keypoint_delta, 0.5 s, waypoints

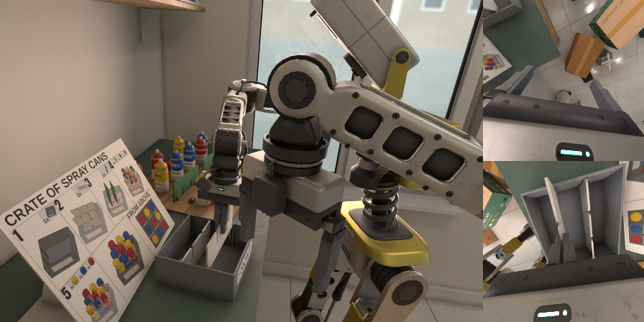R -24 442 647, -3 99 -10, -96 0 27, 3. L 64 258 327, 0 100 0, 68 0 -73, 110. Base. Camera 566, 2 38 92, 100 -6 0

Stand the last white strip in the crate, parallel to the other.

R500545504494500497503500495 L500500500 B500500500
